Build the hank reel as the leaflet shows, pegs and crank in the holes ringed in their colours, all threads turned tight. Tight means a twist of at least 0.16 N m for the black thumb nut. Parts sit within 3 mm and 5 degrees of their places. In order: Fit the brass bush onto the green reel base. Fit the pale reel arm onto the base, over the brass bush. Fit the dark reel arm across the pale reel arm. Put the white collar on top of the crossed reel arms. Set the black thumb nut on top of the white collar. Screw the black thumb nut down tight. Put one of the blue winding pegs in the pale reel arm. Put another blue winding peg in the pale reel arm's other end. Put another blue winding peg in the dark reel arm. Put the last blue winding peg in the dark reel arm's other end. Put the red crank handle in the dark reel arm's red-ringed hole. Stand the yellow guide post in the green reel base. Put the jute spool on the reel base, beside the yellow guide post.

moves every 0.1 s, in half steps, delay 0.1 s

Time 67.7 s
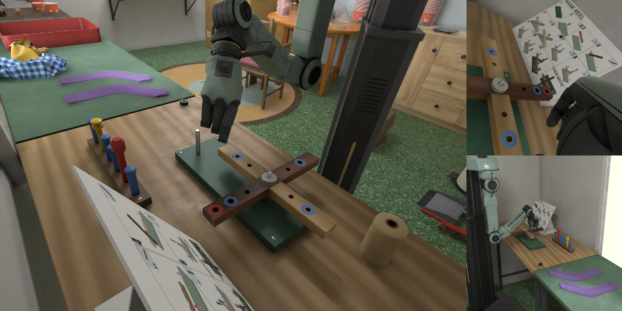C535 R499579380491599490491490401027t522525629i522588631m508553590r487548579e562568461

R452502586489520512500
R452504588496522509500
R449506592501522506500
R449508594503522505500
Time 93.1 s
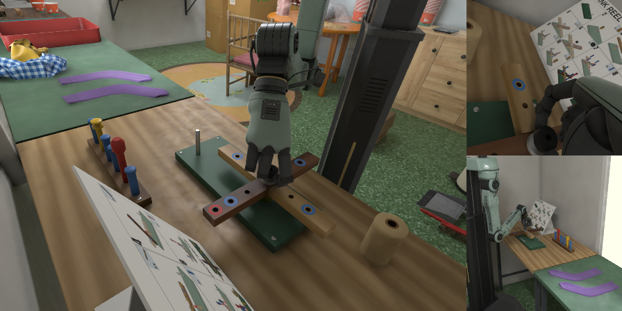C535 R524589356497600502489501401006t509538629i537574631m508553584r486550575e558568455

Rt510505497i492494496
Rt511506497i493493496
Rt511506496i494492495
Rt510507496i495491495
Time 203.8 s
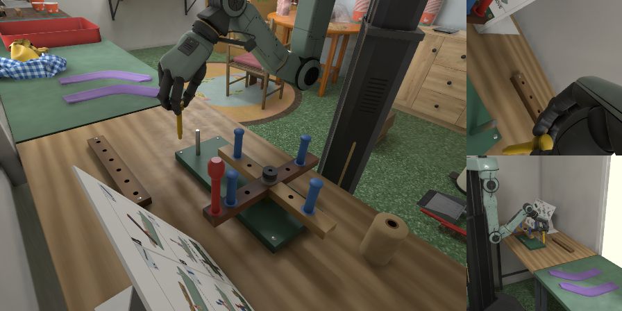C535 R475574403476596517441500419016t519537648i531573650m508572650r487552568e560568459

R568504495500536498500
R567504493500534500500
R567506491500530500500
R565508489500528498500
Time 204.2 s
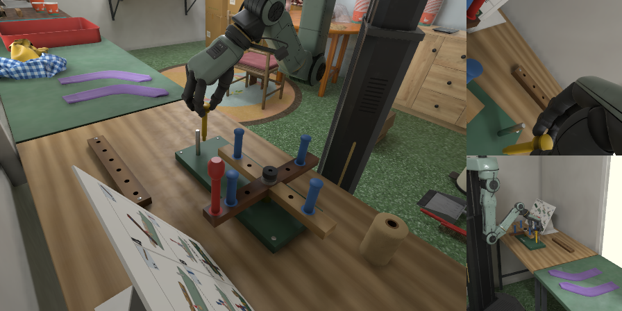C535 R490574402482596522421499439016t519537648i531573650m508572650r487552568e566567467

R561510482500526498500
R549512471500522498500
R533514468500516498500
R514508480500508498500
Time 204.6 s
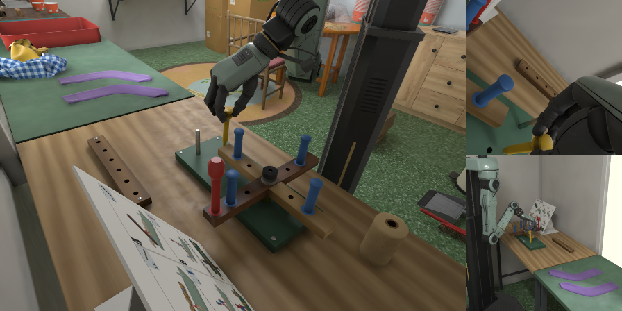C535 R504576398486596525410499456016t519537648i531573650m508572650r487552568e563567468

R503502495
hold
R500500502498500498500
hold
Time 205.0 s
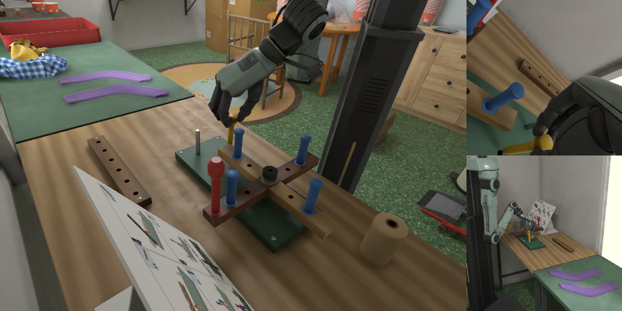C535 R506577396488596526409499459016t519537648i531573650m508572650r487552568e562567466

hold
R498502498503500496500
R496506497503500495500
R496510497503500496500
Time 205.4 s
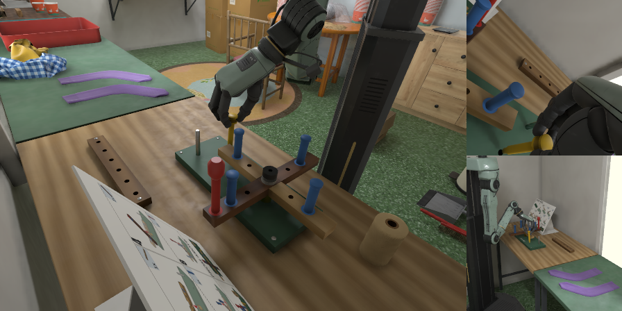C535 R506578396490596526409501459016t519537648i531573650m508572650r487552568e562567465

R498512500
R500514500
R500514500
R500512500
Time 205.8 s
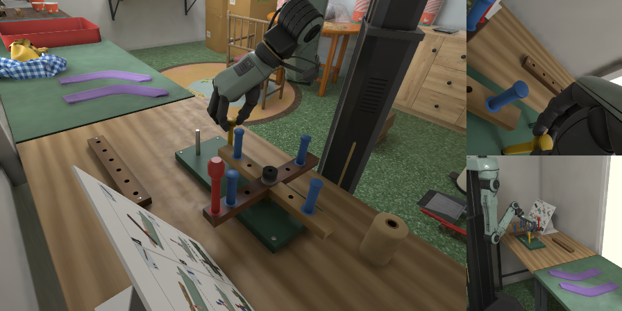C535 R505580396491596527409503460016t519537648i531573650m508572650r487552568e562567465

R500510500
R500506500
hold
hold
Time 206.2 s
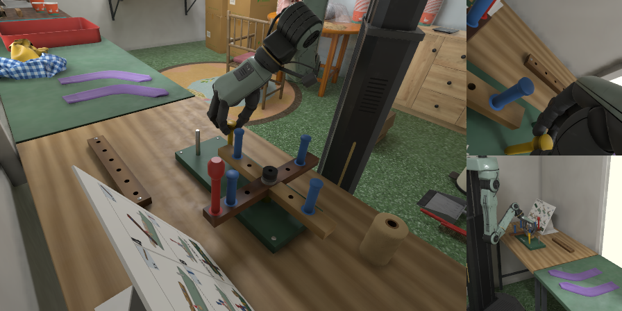C535 R505582396491596527409503460016t519537648i531573650m508572650r487552568e562567467

R500508500
R500514500
R500510500
hold
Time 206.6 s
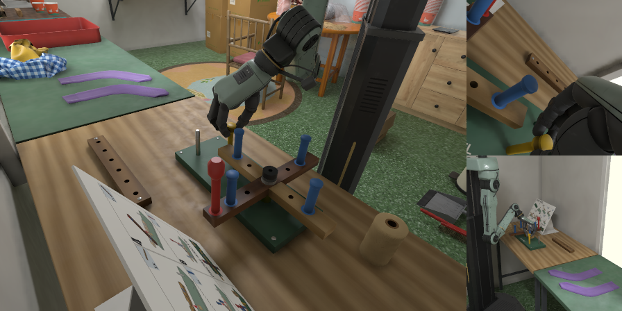C535 R505584396491596527409503460016t519537648i531573650m508572650r487552568e563567467

hold
Rt500505499i500497499m500498499
R500502500t500499500i500499500m500499500
Ri500501500m500501500
hold
Rt501500500i500502500m500502500
Rt500499500i500502500m500502500
Rt500495500i500506500m500506500r500500501
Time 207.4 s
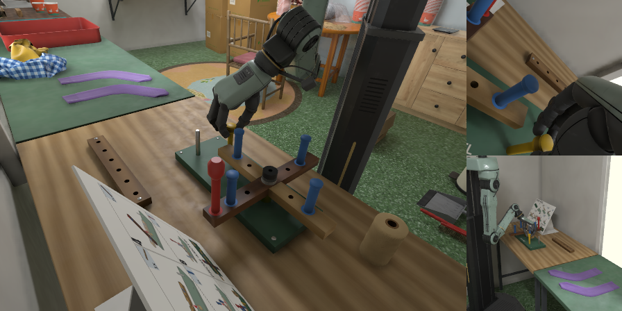C535 R505584396491596527409503459020t519535649i531575650m508574650r487552568e563567468

Rt500490500i500509500m500512500r500498505
Rt500492500m500510500r500497508
Rt500497500m500505500r500497508
Rr500499506
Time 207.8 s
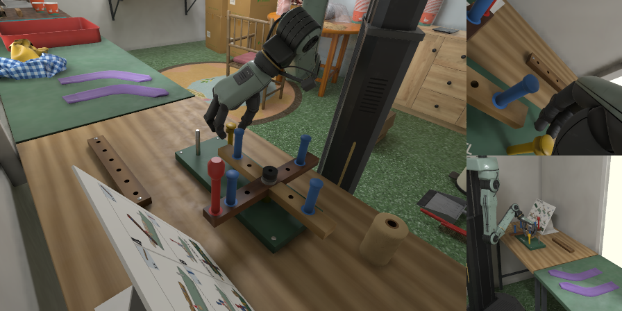C535 R505584396491596527409503459038t519527649i531584650m508585650r487549574e563567468

Rr500500504
hold
Rr500500501
hold
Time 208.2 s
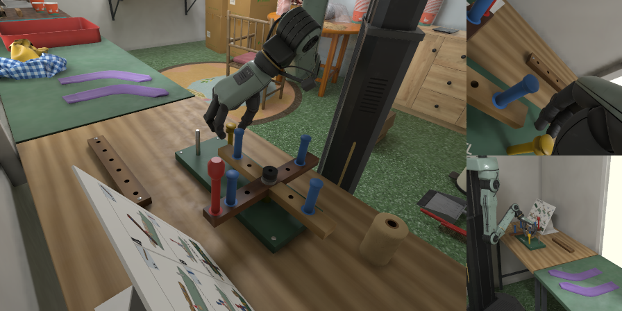C535 R505584396491596527409503459038t519528649i531584650m508585650r487549579e563567468

hold
R500496500
R500482500e500482498
R500466500e500464500
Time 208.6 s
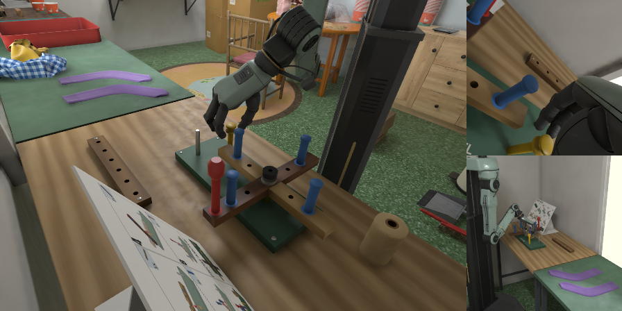C535 R505584396491596527409503459038t519528649i531584650m508585650r487549579e563567468

R500456500e500456500
R500458500e500458500
R500466500e500462500
R500482500e502478502
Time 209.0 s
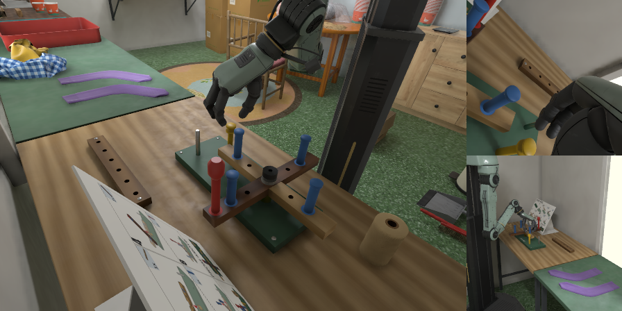C535 R505574396491596527409503459038t519528649i531584650m508585650r487549579e563559467

hold
hold
hold
hold
R501478476499492496500t500498500i500503500m501502500
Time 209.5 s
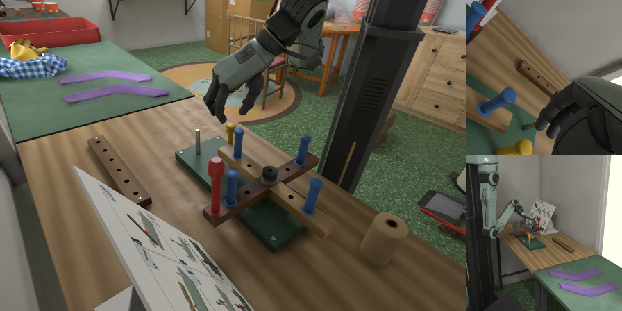C535 R505573396491596527409503459038t519528649i531584650m508585650r487549579e563556468

R506456448496484491500t500494500i500506500m501506500
R522452421488474487500t500491500i500509500m500509500
R539458406480466486500t501489500i500510500m500510500
R551470406471460490500t501489500i500511500m500511500
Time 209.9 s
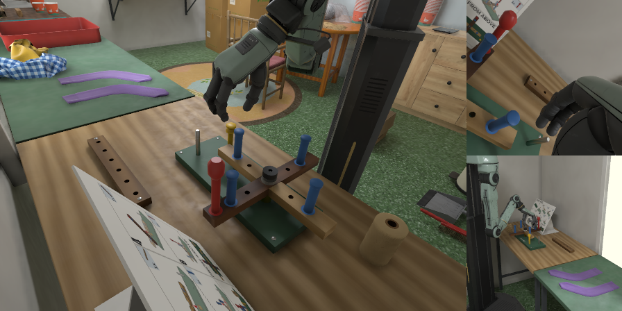C535 R508566385494597522414506449049t519523649i531590650m508590650r487549579e559556458

R561482410463454493500t500490500i500509500m500509500
R569494412467450493500
R573502411475448493500t500497500
R578510407485444491500
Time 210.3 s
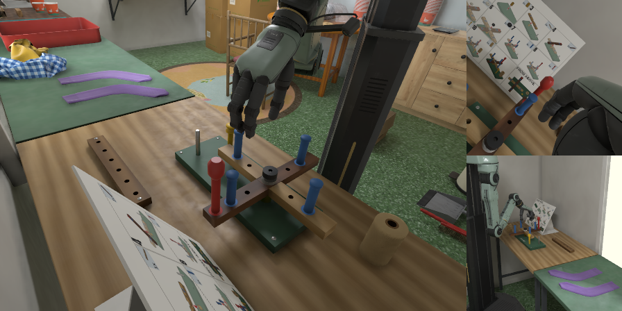C535 R520562363496600498437496423072t519510649i531602650m508602650r487549579e559556457

R580516408494444489500
R581520410501444484500
R582524414506444479500
R583530421509448473500
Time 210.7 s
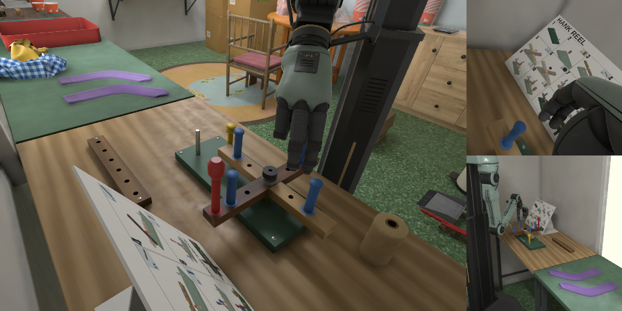C535 R538565343506600494474496404074t519510649i531602650m508602650r487549579e556556446

R588536426510452469500
R592544439504458472500
R593548455496464477500
R579548481493474484500
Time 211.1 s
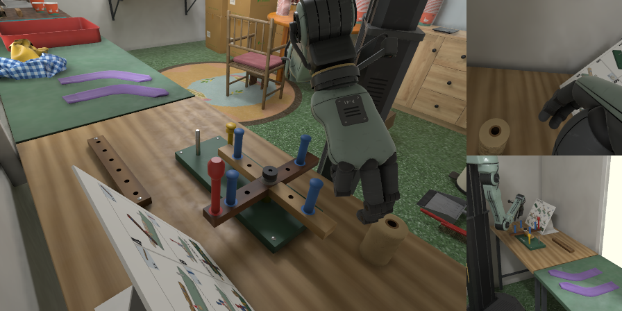C535 R558572327526596507511504401074t520510649i531602650m508603650r487549579e553552430

R559540502492484490500
R531526508
hold
hold
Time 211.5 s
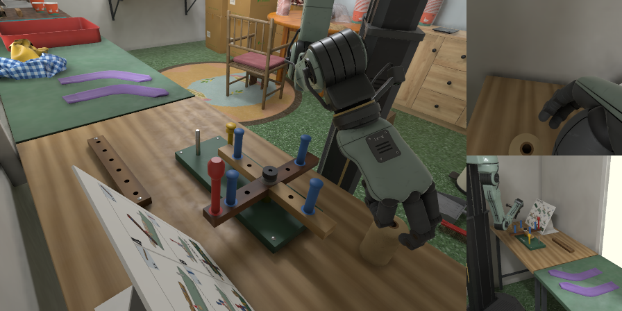C535 R571580325532595507525499403074t520510649i531602650m508603650r487549579e555552430

hold
R506518501
R511532504
R513538505
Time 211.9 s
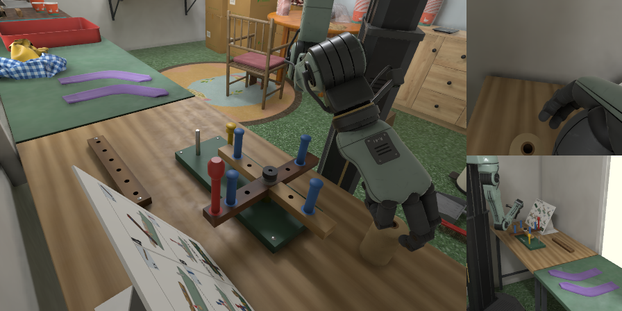C535 R572582325532594507524499403074t520510649i531602650m508603650r487549579e555552431

R512538502
R510536502
R510530502
R506516501
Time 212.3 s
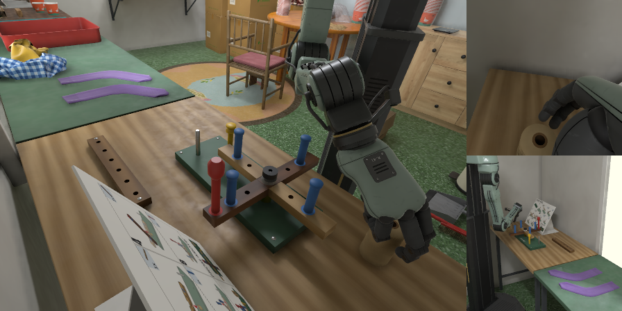C535 R574590326532594507525499403074t520510649i531602650m508603650r487549579e556553434

R502504500
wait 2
Rt500504500i500497500m500497500
Rt500506500i500496500m500495500
Ri500496500m500495500
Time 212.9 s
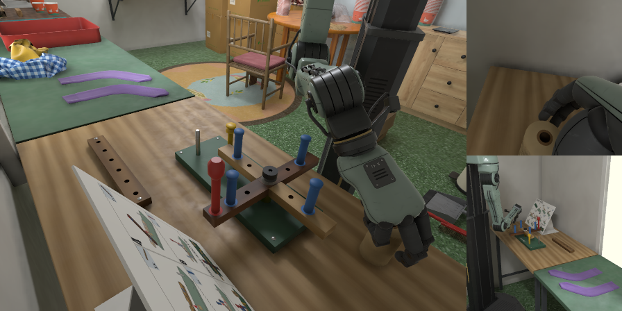C535 R575592326532594507524499403073t520510649i531602650m508602650r487549579e556553434

Rt500505500i500495500m500495500
Rt500504500i500495500m500495500
Rt500504500i500495500m500495500
Rt500504500i500495500m500495500
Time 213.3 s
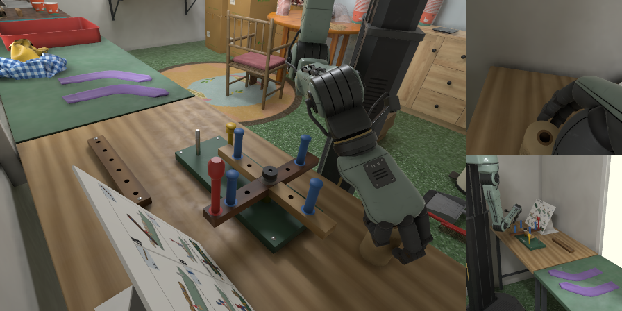C535 R575592326532594507524499403060t520517649i531596650m508595650r487549579e556553434

Rt500504500i500494500m500495500
Rt500504500i500494500m500495500
Rt500504500i500494500m500495500
Rt499500500i500499500m500499500
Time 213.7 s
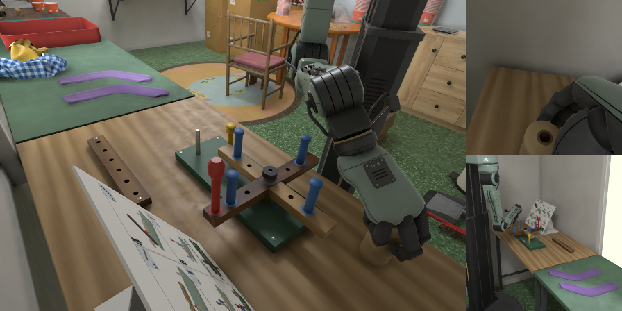C535 R575592326532594507524499403050t520521649i531589650m508589650r487549579e556553434

Rt500506499i499497499m500498499r500500499
Rt501513498i499495498m500496498r500500496
Rt501516497i499493498m500494498
R500484502r500500496
R498456502500502500500t501515498i499491499m500493499r500500497
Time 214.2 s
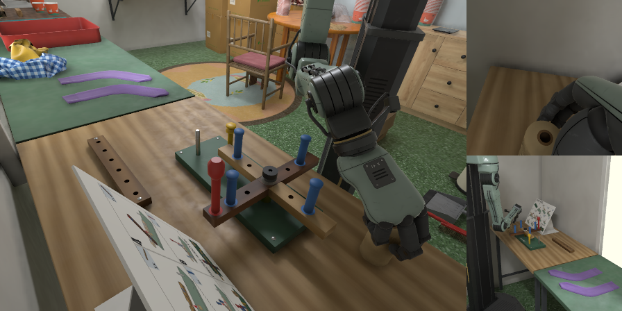C535 R575592326532594507524499403047t520522648i531588650m508588649r487549576e556553434

R491426504498506500500r500500497
R483408513500510500500r500501497
R471404523500514500500
R459406531500516500500r500501497
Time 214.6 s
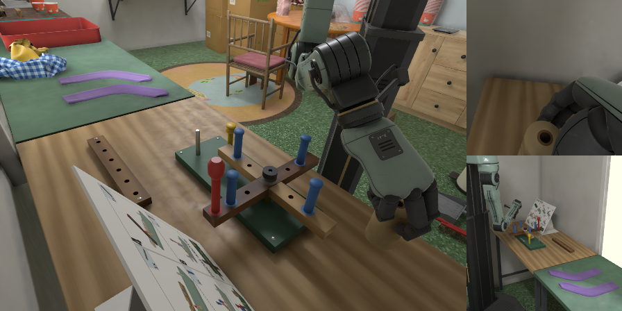C535 R573578327532594505520498402046t519522649i531587650m508588650r487549572e556553434

R449416541502516500500
R437428549502518500500r500501497
R430440553502520500500
R423448558502520500500
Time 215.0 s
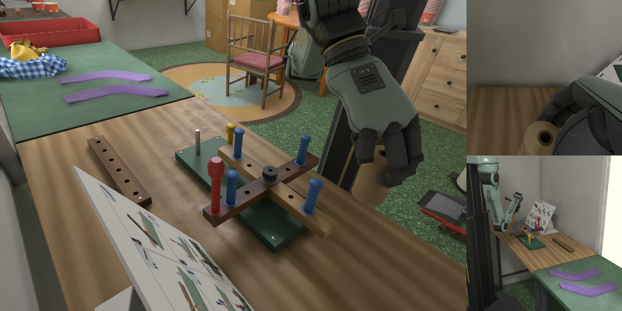C535 R562559336533595500507498400046t519522649i531587650m508588650r487550569e554554436

R421458560502522500500
R418468563502522500500
R416476565502522500500
R416482565502524500500
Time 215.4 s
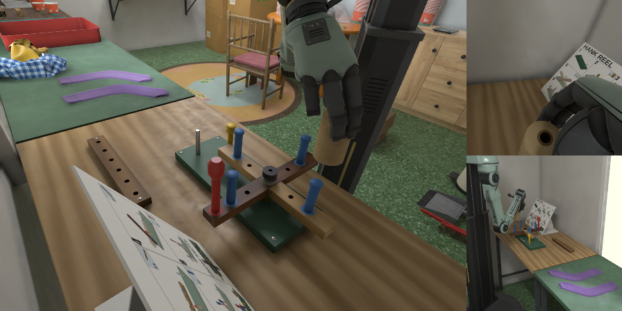C535 R545550349532594494490498401046t519522649i531587650m508588650r487551568e551554441

R414488564502524500500
R414494564502522500500
R413500566502522500500
R413504566502522500500
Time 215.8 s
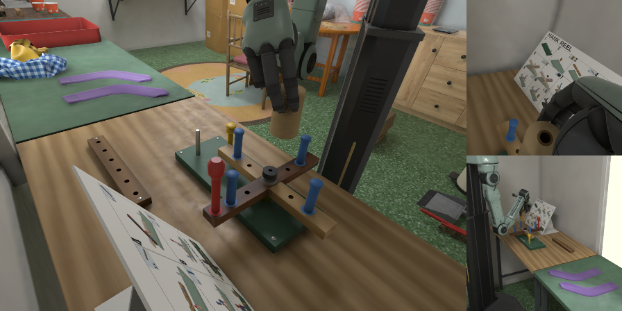C535 R526547363531594489472498404046t519522649i531587650m508588650r487551568e550555447

R413508566502522500500
R414516564502522502500
R414522564502520502500
R416528565502518500500
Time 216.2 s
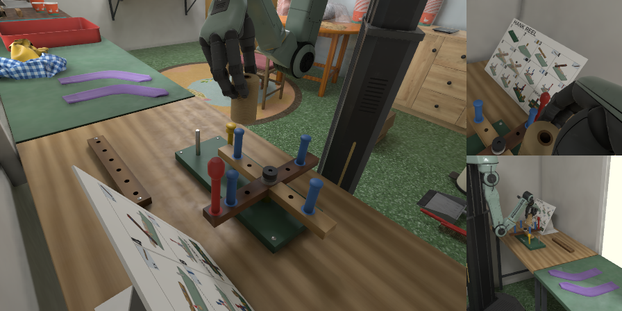C535 R507548377529594483456498410046t519522649i531587650m508588650r487551568e550556452

R418536561502518500500
R423548558502516502500
R437556549502512502500
R459558533502510500500
